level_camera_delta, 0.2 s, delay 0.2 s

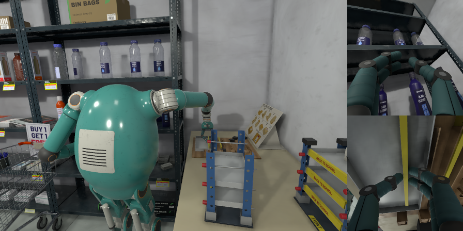R 247 504 1388, 5 98 -18, 99 -7 -13, 8, tips 0 -12 143, 12 13 147, -12 13 147. L -431 219 1315, 39 -83 40, 91 26 -33, 13, tips 0 15 145, 12 -15 146, -12 -15 146. Base. Camera 539, -1 21 98, 100 3 0

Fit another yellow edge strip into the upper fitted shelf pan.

R500506500t500501500i500499500m500499500 L500500500500500500500t500499500i500500500m500500500 B500500500
